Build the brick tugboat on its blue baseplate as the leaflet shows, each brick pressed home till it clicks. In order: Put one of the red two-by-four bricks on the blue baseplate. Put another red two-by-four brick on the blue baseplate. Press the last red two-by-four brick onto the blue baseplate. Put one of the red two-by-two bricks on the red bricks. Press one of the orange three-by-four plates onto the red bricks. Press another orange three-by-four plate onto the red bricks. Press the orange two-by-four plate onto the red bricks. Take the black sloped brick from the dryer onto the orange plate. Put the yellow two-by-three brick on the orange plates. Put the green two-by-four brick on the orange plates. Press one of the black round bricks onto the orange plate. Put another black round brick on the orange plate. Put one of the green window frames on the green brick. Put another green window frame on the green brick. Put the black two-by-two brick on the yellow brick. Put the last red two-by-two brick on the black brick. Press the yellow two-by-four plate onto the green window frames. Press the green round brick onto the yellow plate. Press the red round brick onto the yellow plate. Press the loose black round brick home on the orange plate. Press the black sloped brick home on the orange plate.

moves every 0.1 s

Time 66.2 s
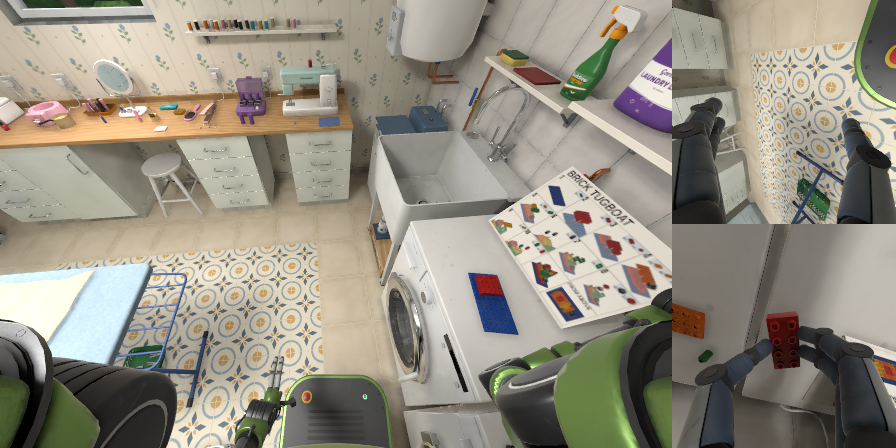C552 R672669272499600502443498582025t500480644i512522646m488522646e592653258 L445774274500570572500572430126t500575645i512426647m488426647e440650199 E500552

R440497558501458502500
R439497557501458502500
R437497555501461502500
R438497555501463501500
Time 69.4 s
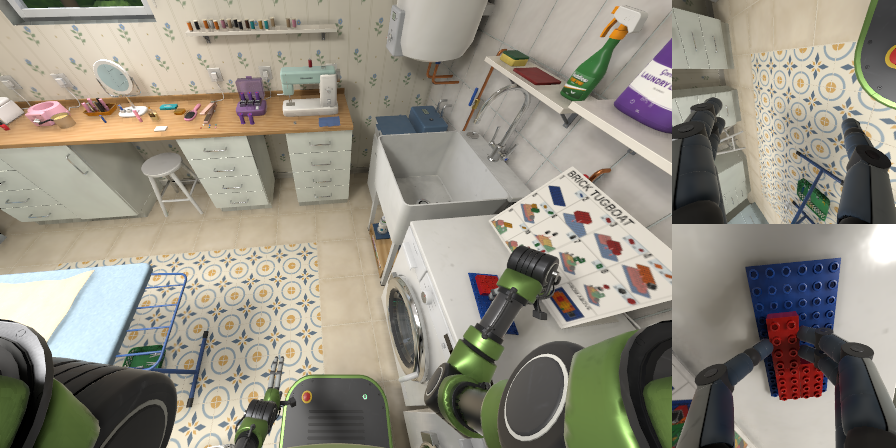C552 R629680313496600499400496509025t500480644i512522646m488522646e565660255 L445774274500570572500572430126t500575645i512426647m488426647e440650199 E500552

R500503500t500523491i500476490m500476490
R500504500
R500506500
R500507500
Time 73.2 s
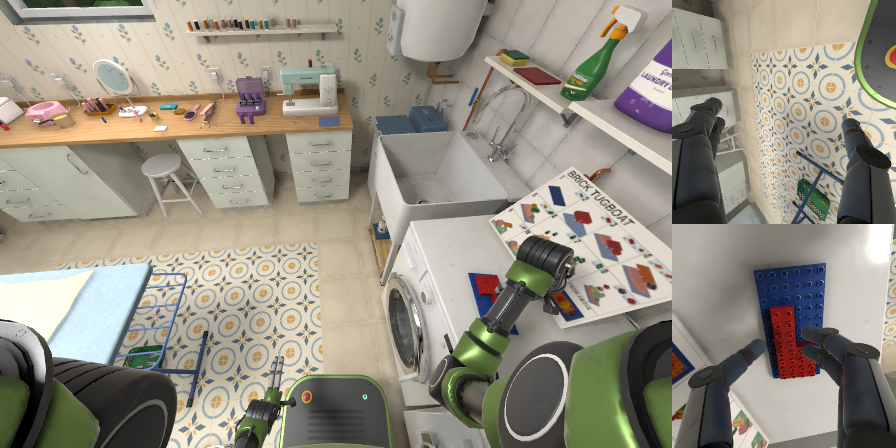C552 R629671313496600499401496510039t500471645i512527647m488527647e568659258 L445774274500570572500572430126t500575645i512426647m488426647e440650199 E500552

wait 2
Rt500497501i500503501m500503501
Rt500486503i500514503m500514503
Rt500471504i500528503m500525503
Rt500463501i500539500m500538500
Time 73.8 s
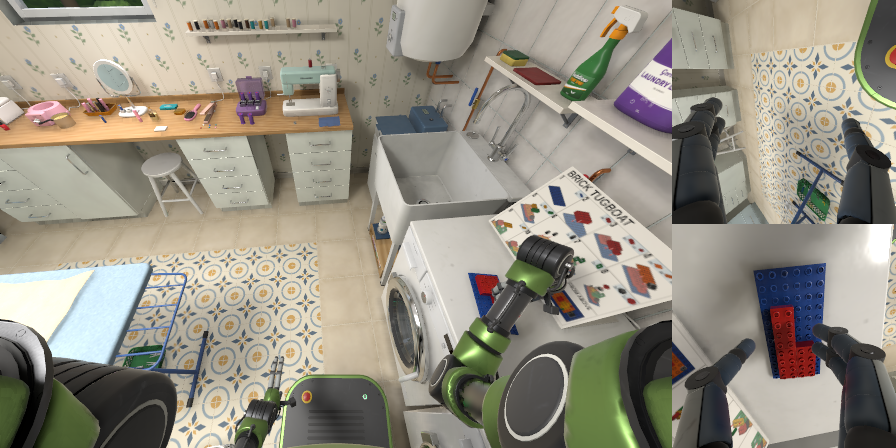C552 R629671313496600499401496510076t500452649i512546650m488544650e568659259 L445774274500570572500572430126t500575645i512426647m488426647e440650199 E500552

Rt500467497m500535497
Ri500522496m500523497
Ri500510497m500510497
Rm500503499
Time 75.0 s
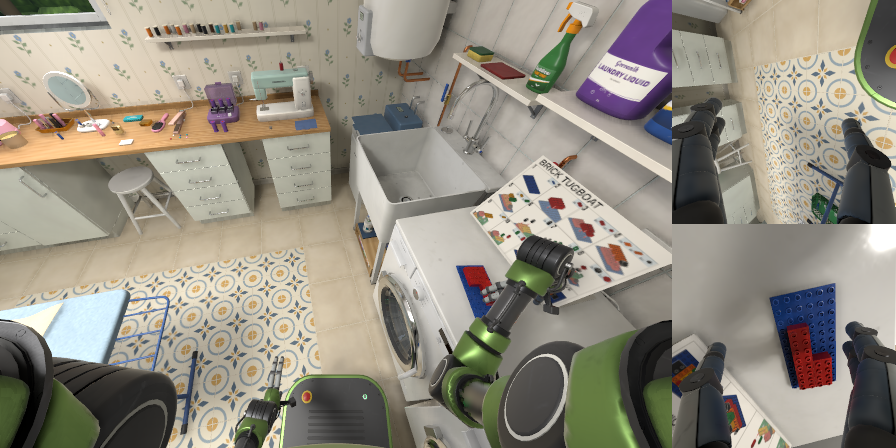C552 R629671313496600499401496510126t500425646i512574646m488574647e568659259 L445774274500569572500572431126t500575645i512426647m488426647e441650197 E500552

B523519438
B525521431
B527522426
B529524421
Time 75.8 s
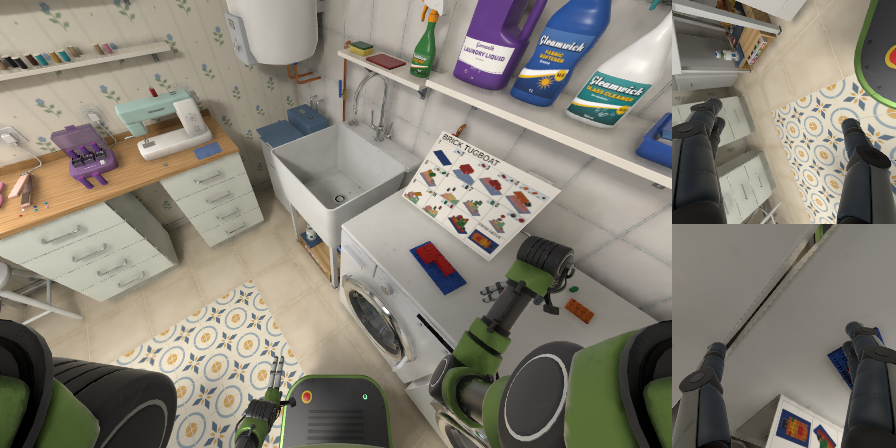C552 R629670313496600499401496510126t500425646i512574646m488574647e568659259 L446774274500569572500572431126t500575645i512426647m488426647e440650199 E500552

B532525415
B531524418
B529524421
B527523426
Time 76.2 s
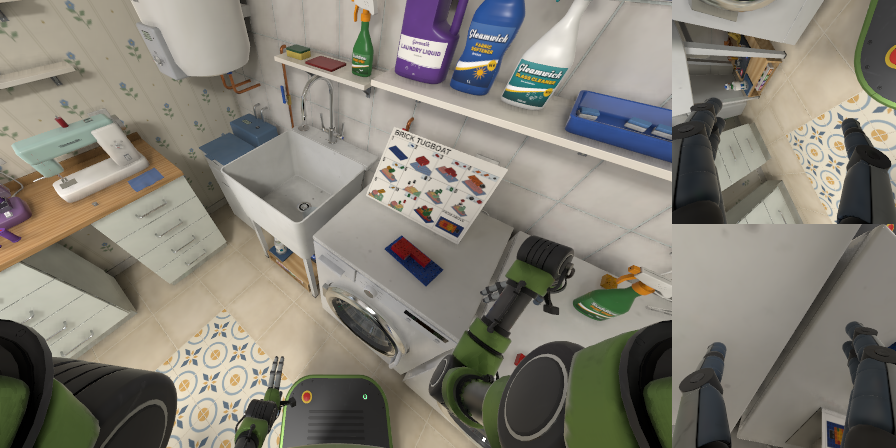C552 R629671313495600499401496510126t500425646i512574646m488574647e569659259 L446774274500570572500572430126t500575645i512426647m488426647e442650196 E500552

B525521431
B523519438
B520516445
B517514454
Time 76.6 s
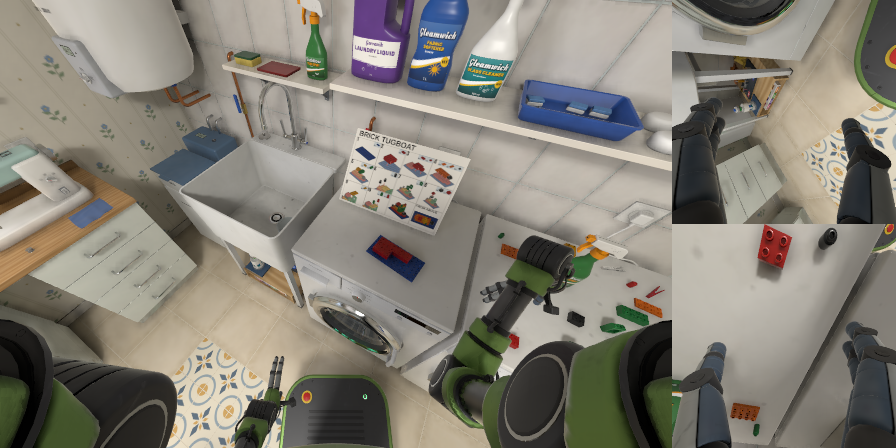C552 R629670313496600499401496510126t500425646i512574646m488574647e569659259 L446774273500570572500572430126t500575645i512426647m488426647e441650197 E500552

B513511463
B510509472
R500499498 B506506482
B503503492
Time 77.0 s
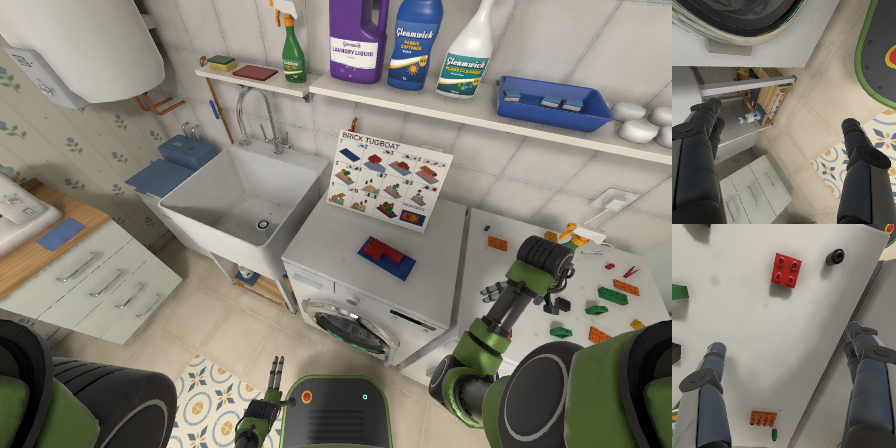C552 R629671313496600499401496510126t500425646i512574646m488574647e568659258 L446774273500570572500572430126t500575645i512426647m488426647e440650198 E500552

hold
hold
hold
hold
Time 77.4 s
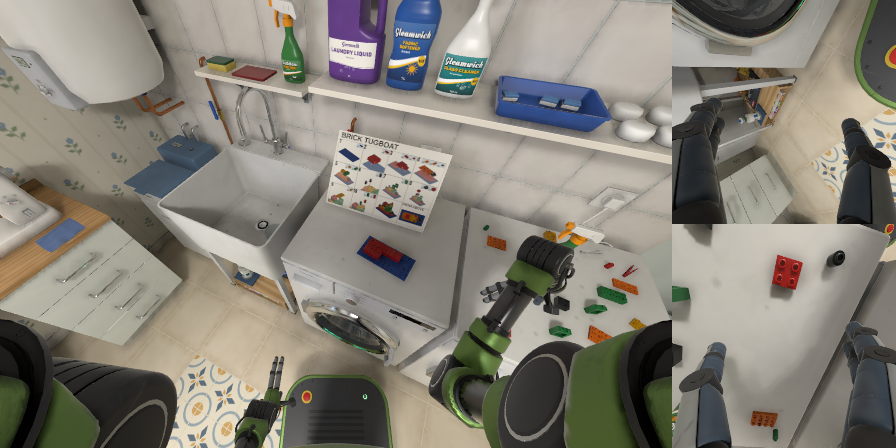C552 R629671313495600499401496510126t500425646i512574646m488574647e568659259 L445774274500570572500572430126t500575645i512426647m488426647e440650199 E500552

hold
R510488494t500508500i500492500m500493500
R523478487500502500500t500512500i500488500m500488500
R544478477500511500500i500488500m500489500
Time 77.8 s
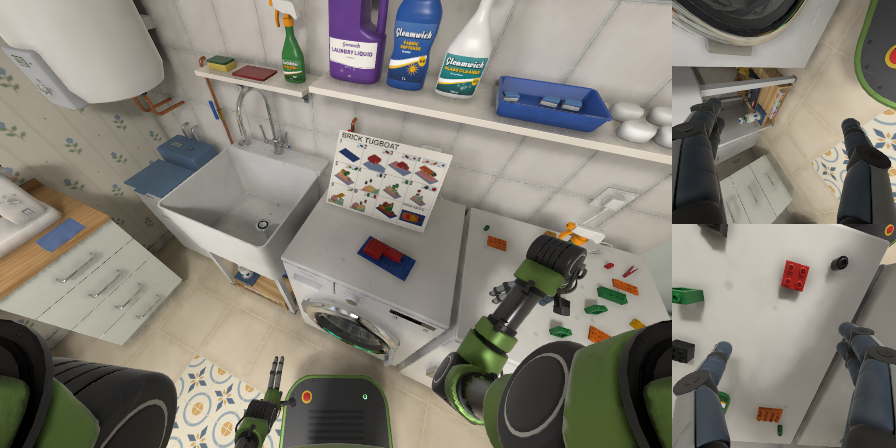C552 R634666311495600499401496511114t500434646i512564647m488565647e570659260 L446774274500570572500572430126t500575645i512426647m488426647e440650199 E500552

R559488469500521499500t500510499i500489499m500490499
R571498463500531499500t500510500i500489500m500489500
R575503461500537498500t500511500i500488500m500489500
R576505460499541498500t500511500i500488500m500488500
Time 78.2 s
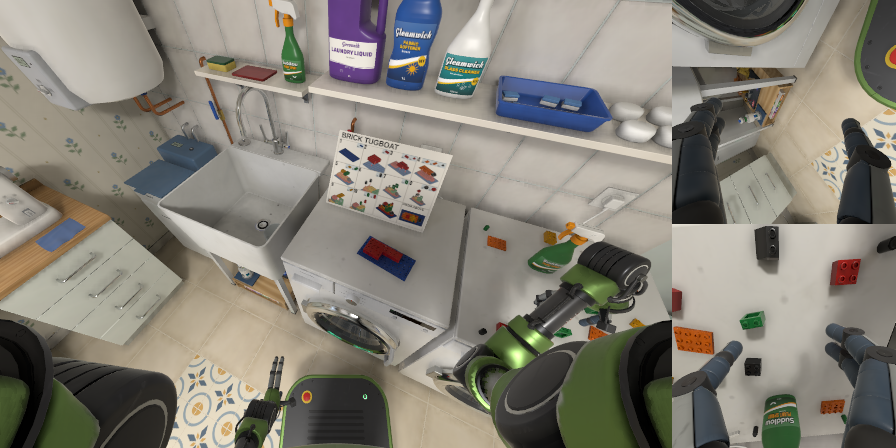C552 R657665299496600501411496545089t500446646i512551647m488552647e582655264 L445774274500569572500572431126t500575645i512426647m488426647e440650199 E500552

R576505460499544498500t500511500i500488496m500489498
R576505460499546498500t500511495i500488491m500489493
R577505460499546498500t500511491i500487485m500488488
R577505460498544498500t500513485i500488488m500488486
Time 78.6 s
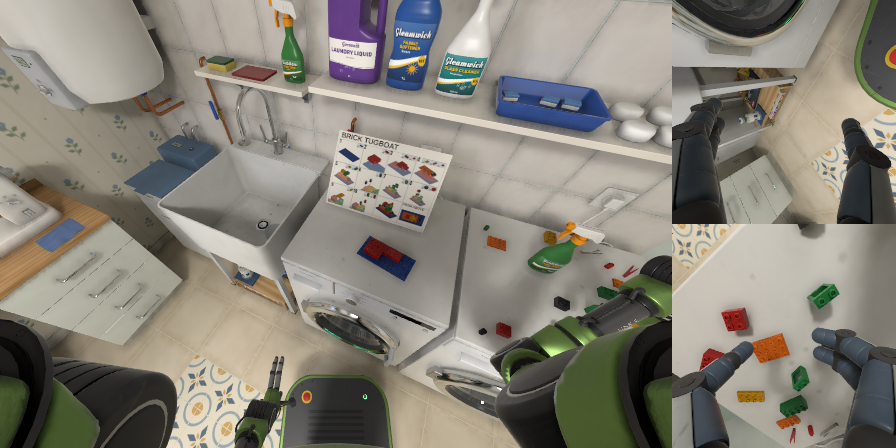C552 R683668286497600502445497584058t500460640i512534635m488537638e601647266 L445774274500569572500572431126t500575645i512426647m488426647e440650199 E500552

R576505461498541497500t500512487i500489492m500489490
R572506463498537498500t500511492i500491497m500489495
R566507466499531498500t500509497i500497499m500497498
R554511471499521499500t500504500i500497500m500495500
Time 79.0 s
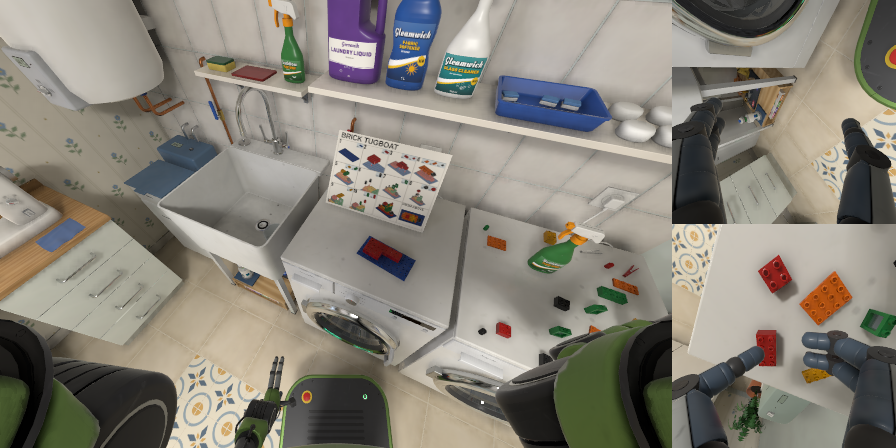C552 R707670274499600501484499599036t500473630i512526631m488527631e622630265 L445774274500569572500572431126t500575645i512426647m488426647e439650199 E500552

R540514478500511499500t500502499i500498499m500498499
R523512487t500507497i500493498m500493498
R510506494500501499500t500503498i500498499m500498499
R502501499t500507498i500496499m500496499
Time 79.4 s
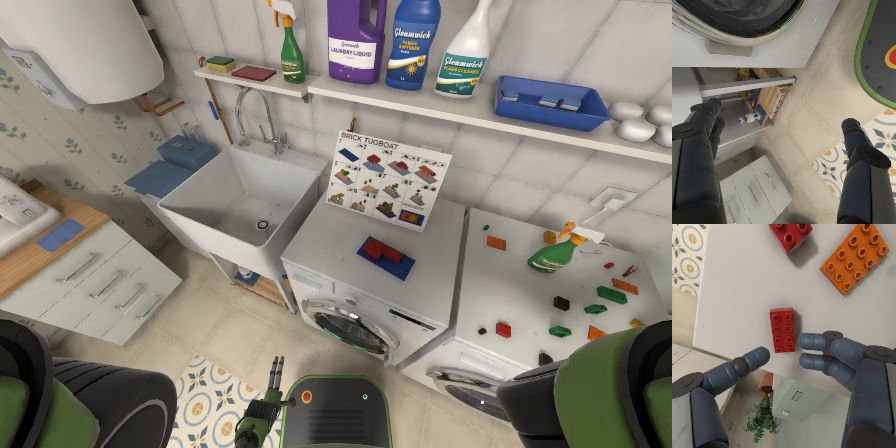C552 R716674269499600501490499600027t500478628i512521629m488522629e631619264 L445774274500569572500572431126t500575645i512426647m488426647e439650199 E500552

Rt500498502i500502501m500501501
hold
R499502500m500502501
R501514500500501499500
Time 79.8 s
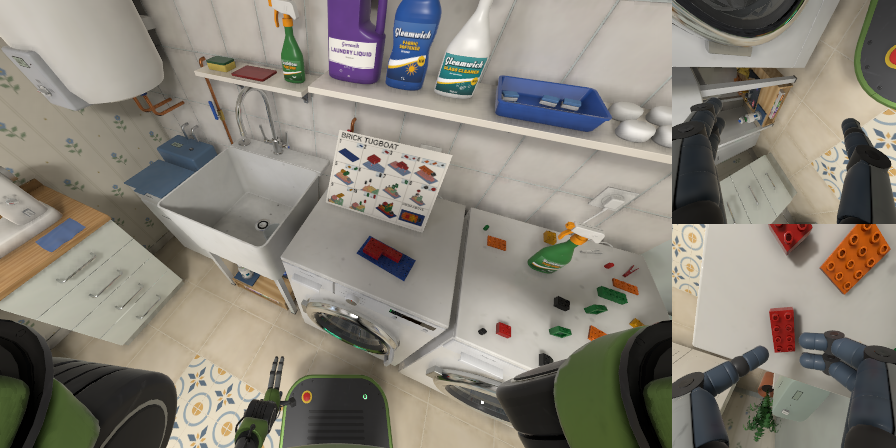C552 R716674269499600500490500600030t500476630i512523630m488523630e631619264 L445774274500569572500572431126t500575645i512426647m488426647e439650199 E500552

R502528501
R502533501499501499500
R500529501
R499518500
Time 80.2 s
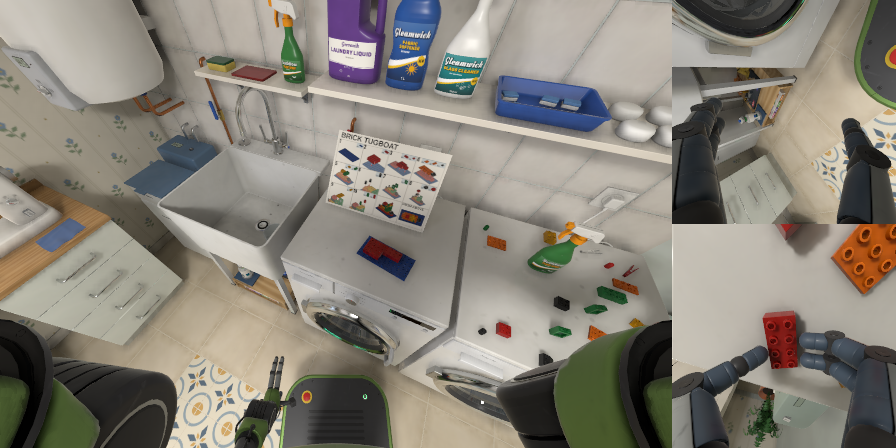C552 R717685270500600499492501600030t500476630i512523630m488523630e633616265 L445774274500569572500572431126t500575645i512426647m488426647e439650199 E500552

hold
hold
hold
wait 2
Rt500509500i500492500m500492500
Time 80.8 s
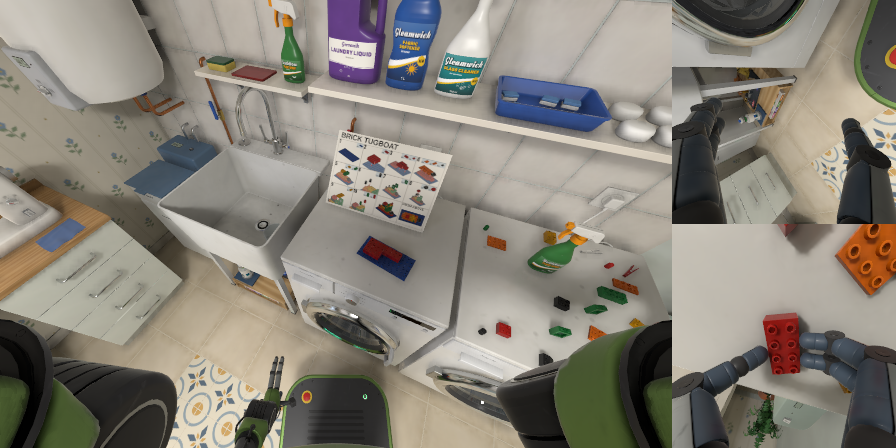C552 R717686270500600499491501600030t500476630i512523630m488523630e633616265 L445774274500569572500572431126t500575645i512426647m488426647e439650199 E500552

Rt500512500i500488500m500488500
Rt500505499i500494500m500494500
Rt500502497i500500498m500500498
Rt500503496i500499497m500499497
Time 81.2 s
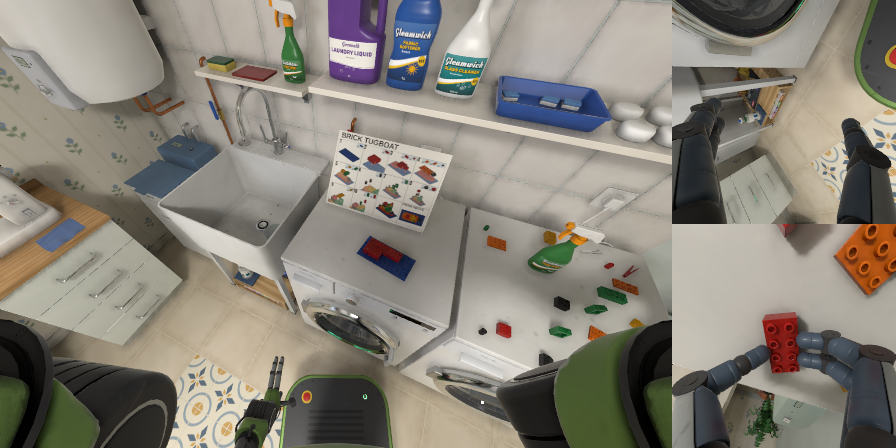C552 R717686270500600499491501600026t500478630i512521631m488521631e633616265 L445774274500569572500572431126t500575645i512426647m488426647e440650199 E500552

hold
Rt500504498i500497499m500497499
R499498500
R499496500
R499493499
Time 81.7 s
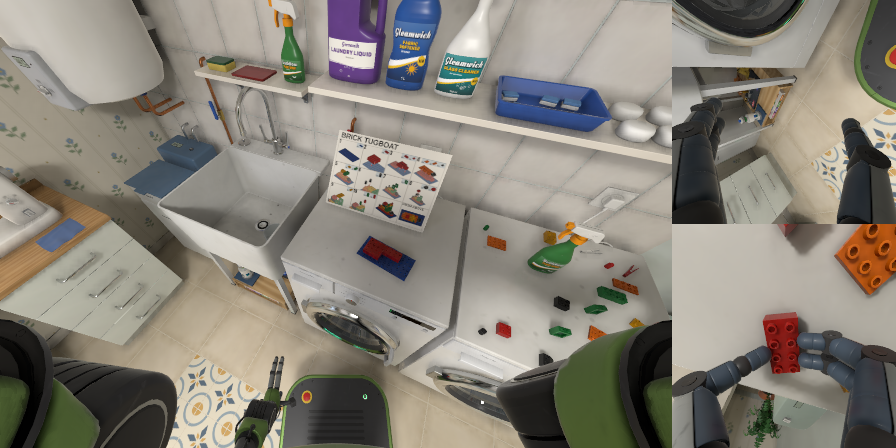C552 R717686270500600499491501600024t500479629i512521630m488521631e633616265 L445774274500569572500572431126t500575645i512426647m488426647e439650199 E500552

R499489499m500497499
R499483499t500503499i500498499
R499477500m500498499
R498472500
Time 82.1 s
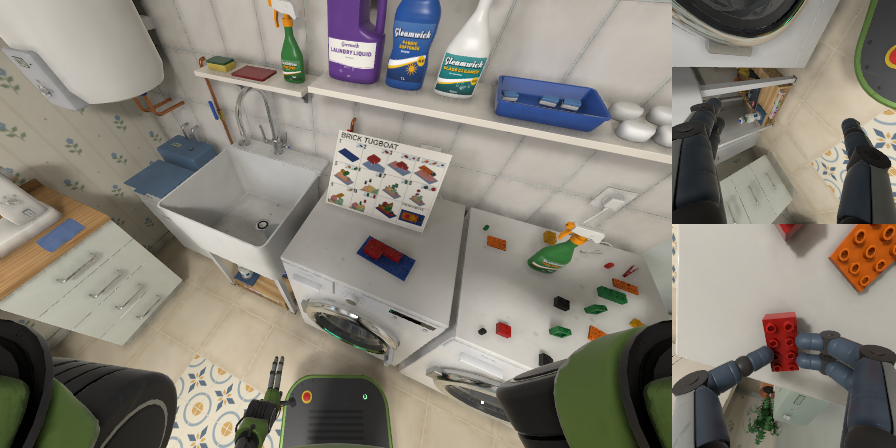C552 R717682270500600499491501600021t500481628i512519630m488519630e632617264 L445774274500569572500572431126t500575645i512426647m488426647e439650199 E500552

R498475499
hold
R499493499
hold
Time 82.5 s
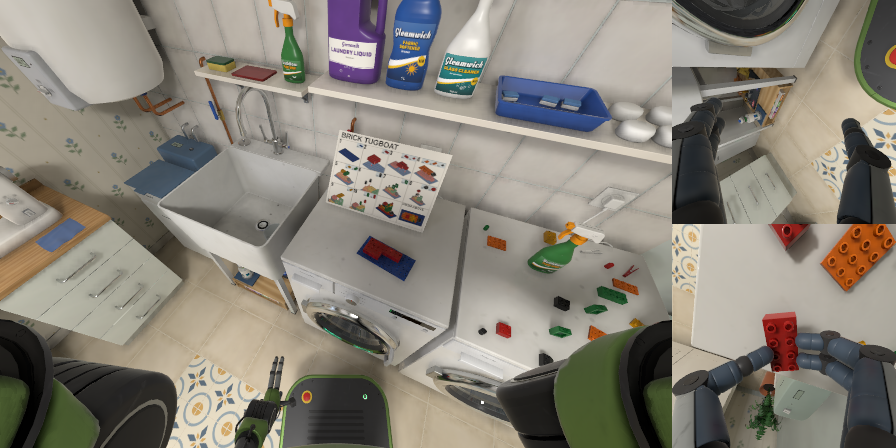C552 R717675269500600500491501600021t500481628i512519630m488519630e632618264 L445774274500569572500572431126t500575645i512426647m488426647e439650199 E500552

hold
hold
R483495509
R466491518500498499500
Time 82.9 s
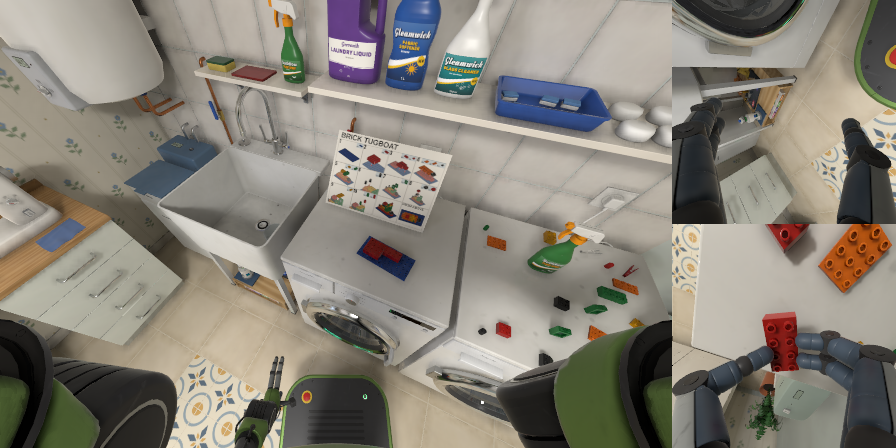C552 R714674271500600500492501600021t500481628i512519630m488519630e631619265 L445774274500569572500572431126t500575645i512426647m488426647e439650199 E500552

R448490529500491498500
R437490533500482496500
R429491537500475496500
R425491539499471496500
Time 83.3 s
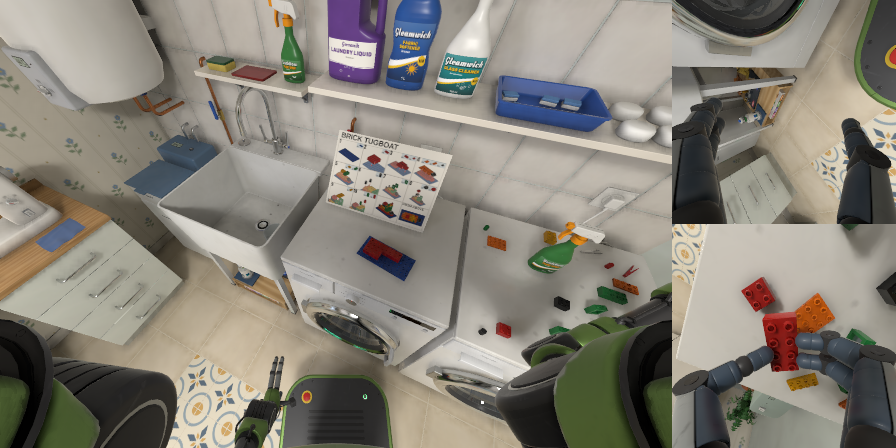C552 R694671282505600500471501596021t500481628i512519630m488519630e613638266 L445774274500570572500572430126t500575645i512426647m488426647e439650199 E500552

R423491541499469498500
R422491542498467500500
R422492542498466502500
R422492541498465503500
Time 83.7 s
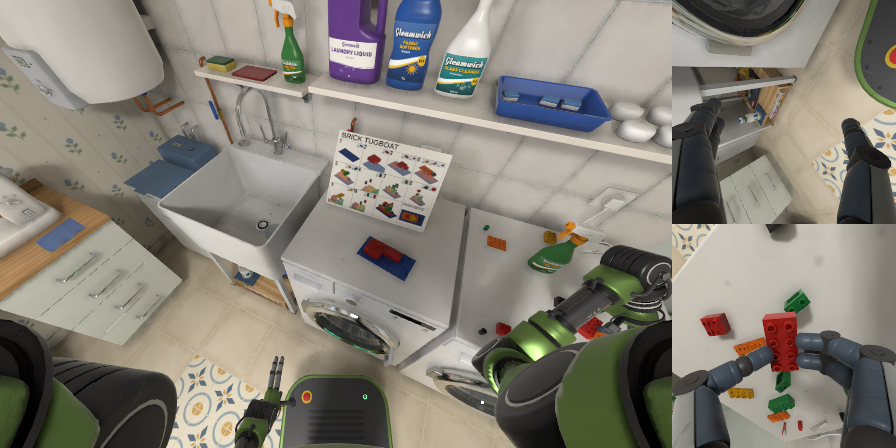C552 R668668296506600500438504578021t500481628i512519630m488519630e592651267 L445774274500570572500572430126t500575645i512426647m488426647e440650199 E500552

R421493540499464504500
R421494540499463504500
R421495540499462504500
R420496539499461503500
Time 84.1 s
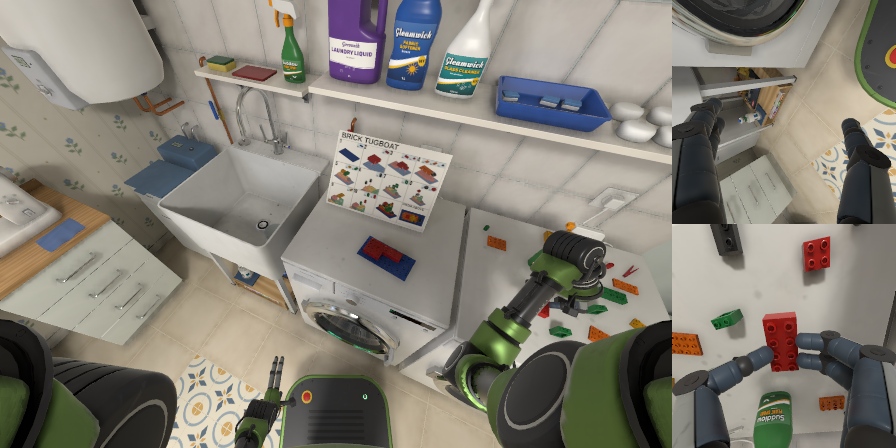C552 R642666310503600500411502545021t500481628i512519630m488519630e577656265 L445774274500570572500572430126t500575645i512426647m488426647e440650199 E500552

R420496539500460502500
R419497538500459501500
R420498537500458500500
R419500536500459500500
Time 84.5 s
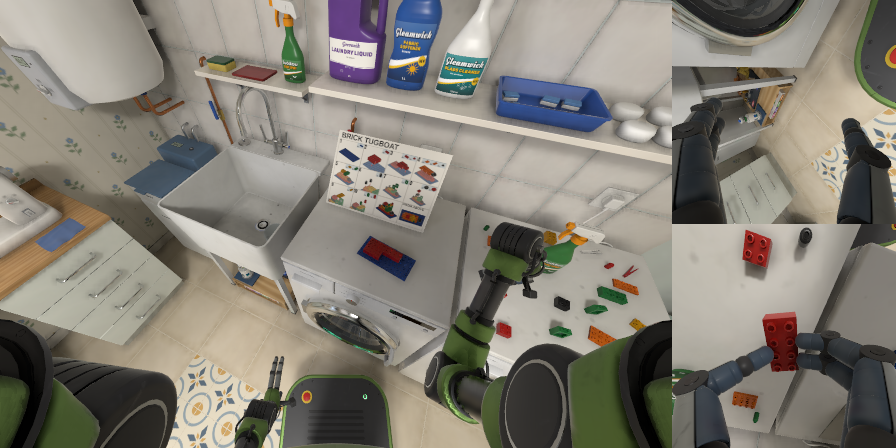C552 R615665323503600500400503499021t500481628i512519630m488519630e566659261 L446774274500570572500572430126t500575645i512426647m488426647e440650199 E500552

R419501536501460500500
R418501535501461501500
R418502535501462501500
R418503534501464501500
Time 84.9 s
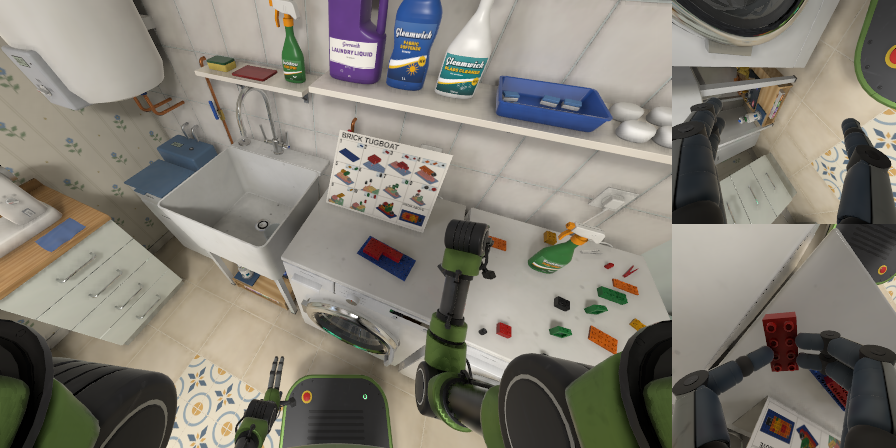C552 R588666335503600501411503455021t500481628i512519630m488519630e559660257 L446774274500570572500572430126t500575645i512426647m488426647e440650199 E500552

R418504534501466501500
R418504534501468501500
R422506533500472501500
R427509530500476501500
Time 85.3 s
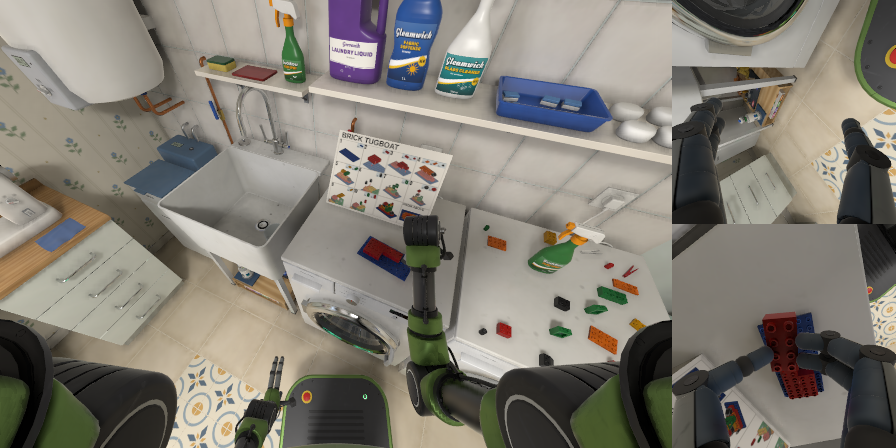C552 R564667345503600502429503429021t500481628i512519630m488519630e555660260 L446774274500570572500572430126t500575645i512426647m488426647e440650199 E500552

R441517524501482501500
R457525517501489501500
R475523510
hold
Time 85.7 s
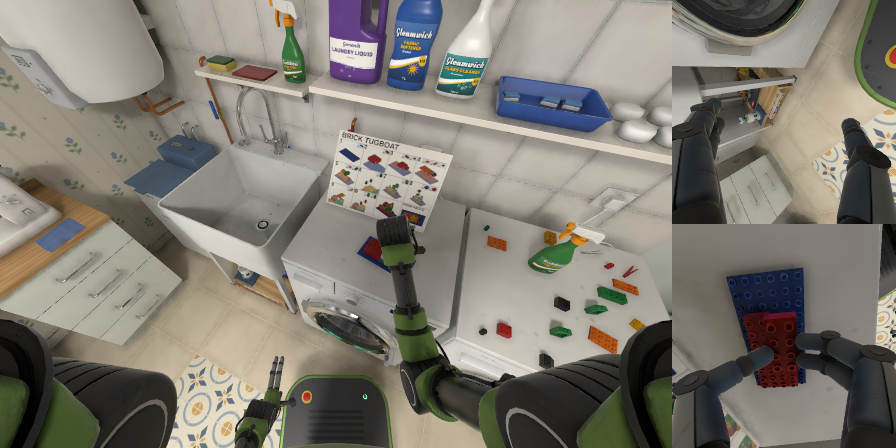C552 R547675352502600502442503419021t500481628i512519630m488519630e552660262 L446774274500570572500572430126t500575645i512426647m488426647e440650199 E500552

hold
hold
R500500499
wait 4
R501500499
hold
hold
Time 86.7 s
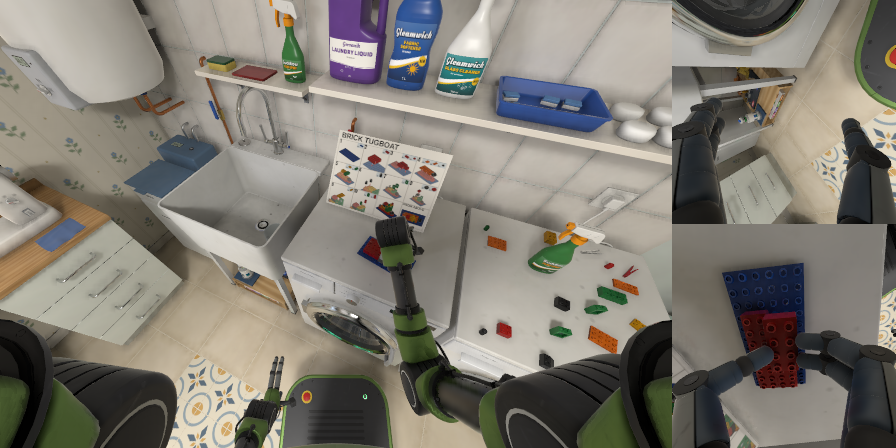C552 R547676352501600503442503419021t500481628i512519630m488519630e552660261 L446774274500570572500572430126t500575645i512426647m488426647e440650199 E500552

hold
R500507499
R499514499499499500500
R499518500
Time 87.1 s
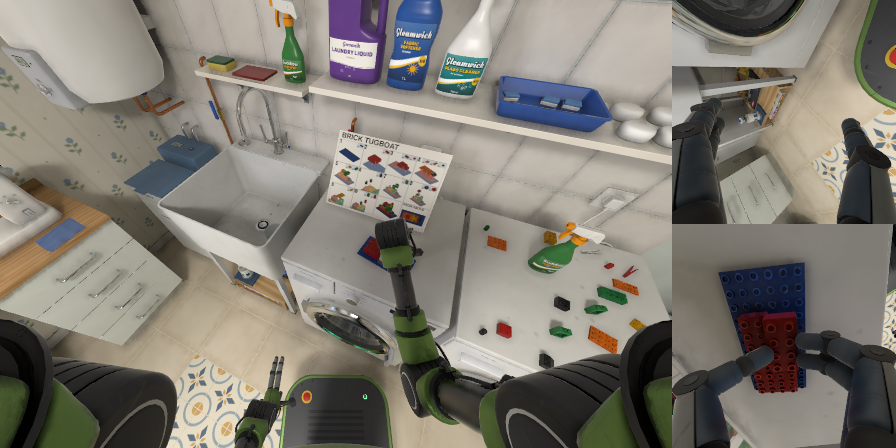C552 R547678352501600502442502418021t500481628i512519630m488519630e552660260 L446774274500570572500572430126t500575645i512426647m488426647e440650199 E500552

R499516502
R499511502
R500505501
R500501500
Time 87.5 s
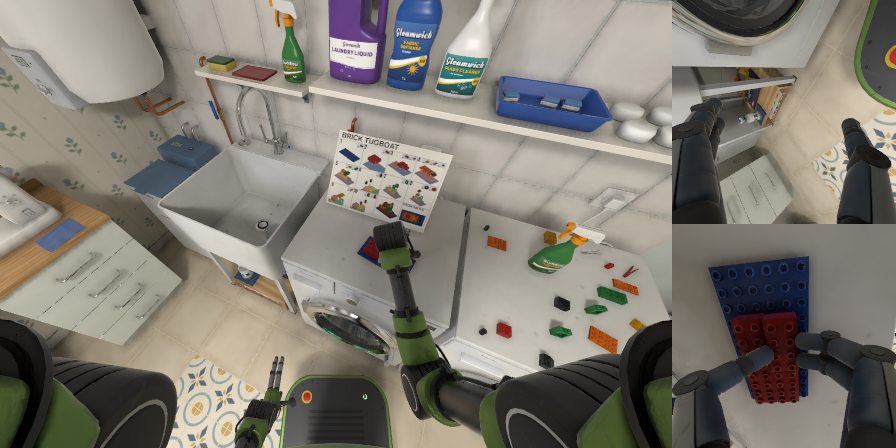C552 R547682352501600502442502418021t500481628i512519630m488519630e552660259 L446774274500570572500572430126t500575645i512426647m488426647e440650199 E500552

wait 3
R501499500500501499500
R501500500
R500502500
R500503499
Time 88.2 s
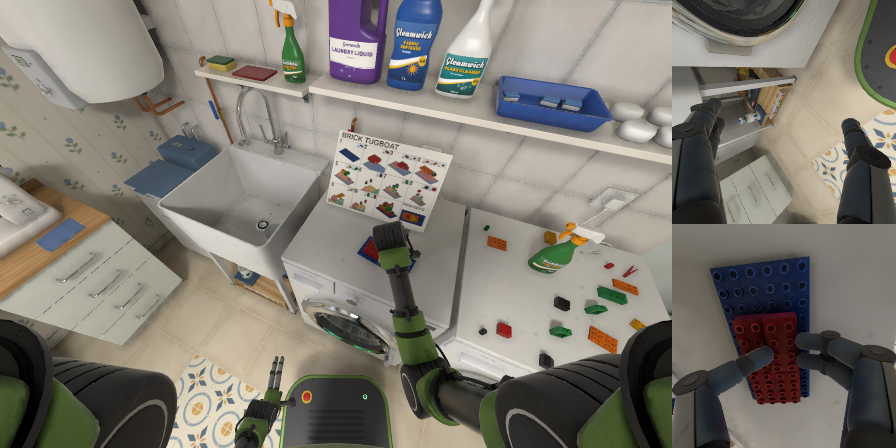C552 R547682353502600502442503419021t500481628i512519630m488519630e552660260 L446774274500570572500572430126t500575645i512426647m488426647e440650199 E500552

R500503499
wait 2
R500500499i500499500m500498500
R500499499t500501500m500499500
Rt500499500i500501500m500501500
R500498499t500497500i500502500m500502500
R500495499t500496500i500504500m500504500
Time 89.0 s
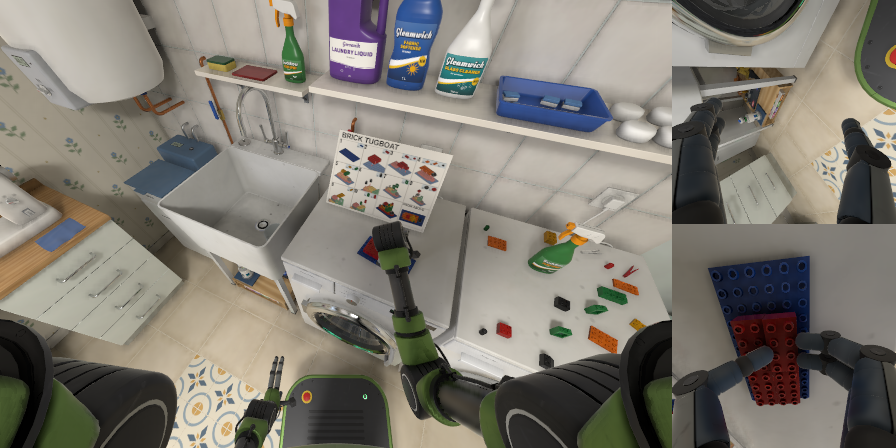C552 R547683353502600502442503419023t500480628i512520630m488520630e552660260 L446774274500570572500572430126t500575645i512426647m488426647e440650199 E500552

R501492500501500500500t500497500i500503500m500503500
R504492504503500498500t500498500
R507493508506500497500t500498501
R509495511508499495500
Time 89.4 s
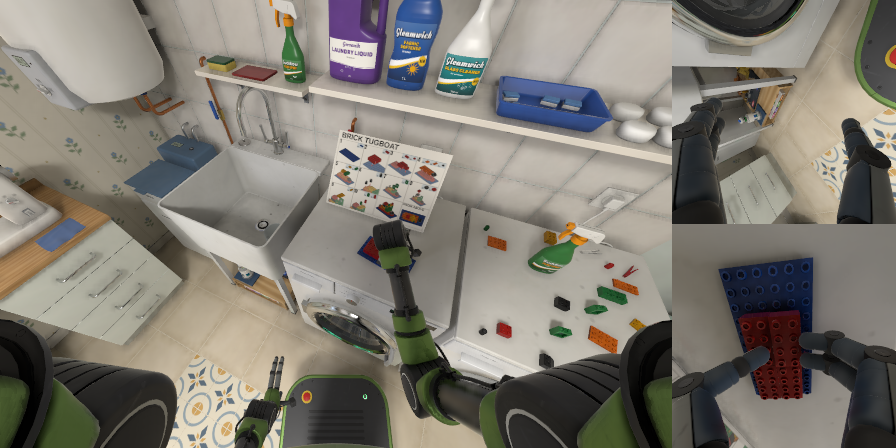C552 R548680354504600505442506419029t500477629i512523630m488523630e552660260 L446774274500570572500572430126t500575645i512426647m488426647e440650199 E500552

R509497512509499495500
R507501509507500496500
R504504505
R502506501501500499500
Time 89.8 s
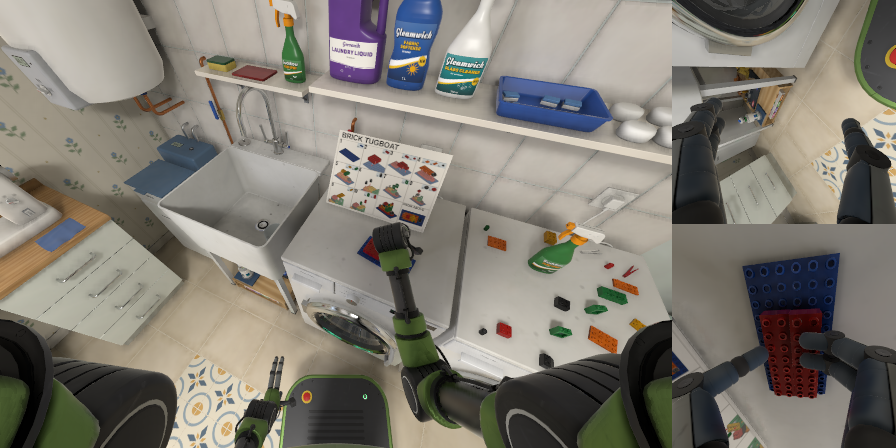C552 R550680358508599513443515420030t500476629i512523630m488523630e553660259 L446774274500570572500572430126t500575645i512426647m488426647e440650199 E500552

R500507499
R500509499i500501501
R500511499m500501501
R501513499m500502502
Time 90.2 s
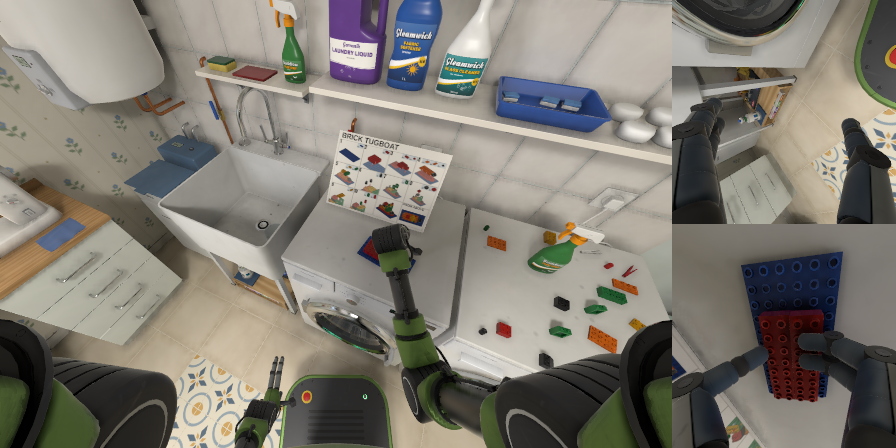C552 R551681358509599513443515419028t500476629i512521628m488522628e553660259 L446774274500569572500572431126t500575645i512426647m488426647e440650200 E500552

R501516500i500503503m500503503
R501518500i500504504
R501518500i500505505m500505504
R501519500m500505505
